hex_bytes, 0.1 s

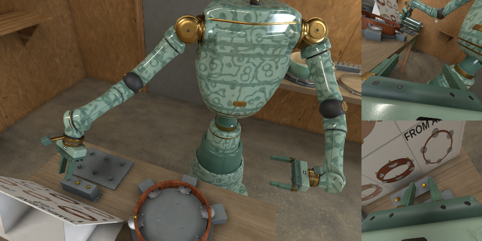R -394 676 508, -29 87 -40, -80 1 60, 32. L 398 705 568, -96 7 28, 27 -15 95, 110. Base. Camera 1590, 2 63 77, 100 -4 0

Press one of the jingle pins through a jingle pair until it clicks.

7D4804850800800800B50800800800800800800000800800800
